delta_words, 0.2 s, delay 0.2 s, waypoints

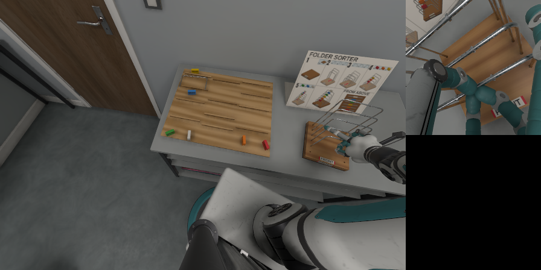R 590 624 267, 22 75 63, -26 66 -70, 1, tips 0 -7 132, 89 -29 145, 6 7 133, -6 8 133, -89 -29 145. Base. Camera 765, 0 90 43, 100 0 0

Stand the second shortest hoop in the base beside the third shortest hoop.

R right 2 down 17 away 2 tipaway 2 tipright 1 close 1t500507495i506498498m493492492r508487485l495498498 B499499500
